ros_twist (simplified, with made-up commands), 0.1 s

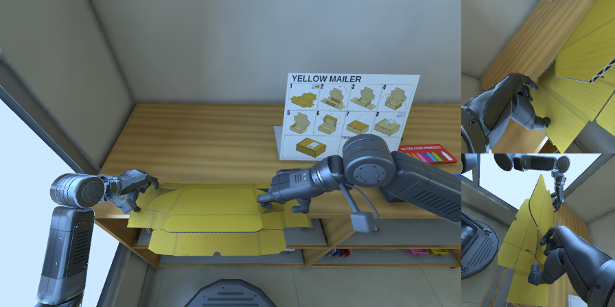R 297 -126 119, 1 0 -100, 16 99 0, 28, tips 16 17 107, 16 77 107, 6 43 75, -10 40 66, -21 39 59. L 387 262 16, 0 0 -100, -92 40 0, 48, tips 15 -4 124, 15 -91 125, 6 -43 74, -10 -40 66, -21 -39 59. Base. Head 0 47. Camera 83 -2 571, 66 0 -75, 0 -100 0

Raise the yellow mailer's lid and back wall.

right_twist: {linear: {x: 0.141, y: 0.010, z: 0.114}, angular: {x: 0.01, y: 0.04, z: -0.72}}
right_gripper: {position: 0.028}
right_thumb: {thumb_x: 0.000, thumb_y: 0.000, thumb_z: 0.000}
right_index: {index_x: 0.000, index_y: 0.000, index_z: 0.000}
right_middle: {middle_x: 0.000, middle_y: 0.000, middle_z: 0.000}
right_ring: {ring_x: 0.000, ring_y: 0.000, ring_z: 0.000}
right_little: {little_x: 0.000, little_y: 0.000, little_z: 0.000}
left_twist: {linear: {x: 0.000, y: 0.000, z: 0.000}, angular: {x: 0.00, y: 0.00, z: 0.00}}
left_gripper: {position: 0.051}
left_thumb: {thumb_x: 0.000, thumb_y: 0.000, thumb_z: 0.000}
left_index: {index_x: -0.001, index_y: 0.004, index_z: 0.011}
left_middle: {middle_x: 0.000, middle_y: 0.000, middle_z: 0.000}
left_ring: {ring_x: 0.000, ring_y: 0.000, ring_z: 0.000}
left_little: {little_x: 0.000, little_y: 0.000, little_z: 0.000}
cmd_vel: {linear: {x: 0.000, y: 0.000}, angular: {z: 0.00}}
head: {pan: 0.00, tilt: 0.00}
